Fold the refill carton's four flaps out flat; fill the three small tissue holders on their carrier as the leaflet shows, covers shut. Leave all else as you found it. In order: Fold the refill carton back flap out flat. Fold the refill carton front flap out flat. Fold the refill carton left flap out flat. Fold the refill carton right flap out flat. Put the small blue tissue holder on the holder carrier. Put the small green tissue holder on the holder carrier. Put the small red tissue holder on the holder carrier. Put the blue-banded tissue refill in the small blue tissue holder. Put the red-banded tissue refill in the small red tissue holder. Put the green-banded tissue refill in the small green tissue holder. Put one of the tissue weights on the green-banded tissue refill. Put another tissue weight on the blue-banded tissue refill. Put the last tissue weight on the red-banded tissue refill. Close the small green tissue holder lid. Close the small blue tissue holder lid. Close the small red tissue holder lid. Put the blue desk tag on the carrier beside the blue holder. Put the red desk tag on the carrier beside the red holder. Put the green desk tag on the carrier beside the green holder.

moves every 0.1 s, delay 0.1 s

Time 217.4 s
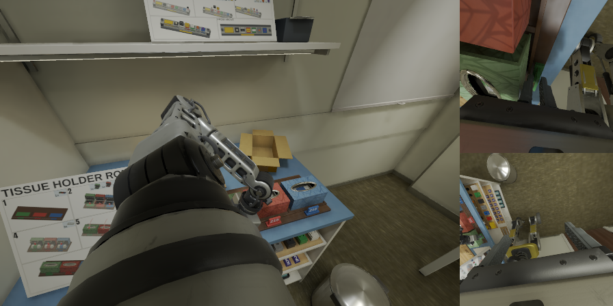C536 R587514199500600500531500405110e555481138 L500629322461591489527500404014e466540354 E572535

L500448500
L501450499
L509460496
L516470493500500501540
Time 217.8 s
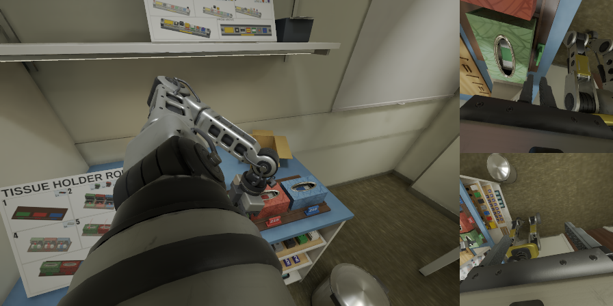C536 R587514199500600500531500405110e555481138 L502608322461592489527500404014e462530353 E572535

L520474491500500501540
L519476492500500500540
L512485495500500500510
hold
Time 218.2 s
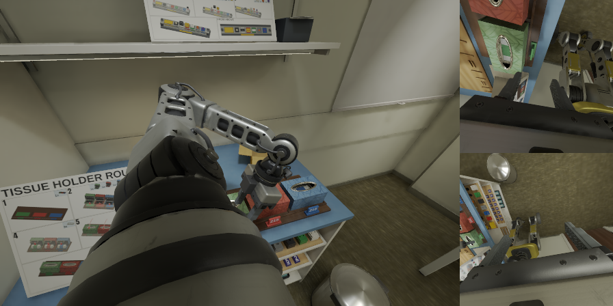C536 R587514199500600500531500405110e555481138 L509598318461592490527501404060e466535354 E572535

hold
hold
hold
hold
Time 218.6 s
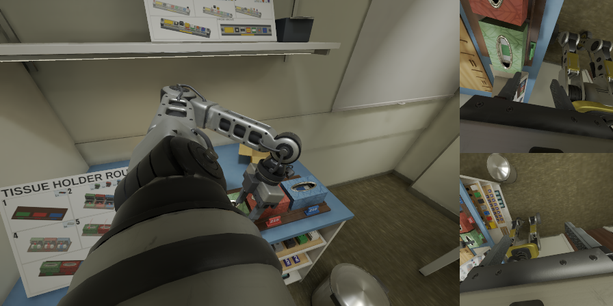C536 R587514199500600500531500405110e555481138 L509598318461591489527500404060e466535355 E572535

hold
hold
hold
hold
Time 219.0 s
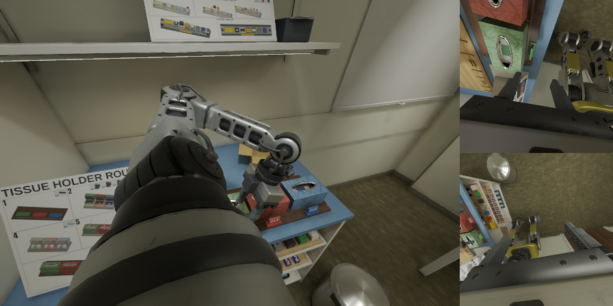C536 R587514199500600500531500405110e555481138 L509599318461591489527500404060e466535355 E572535

done
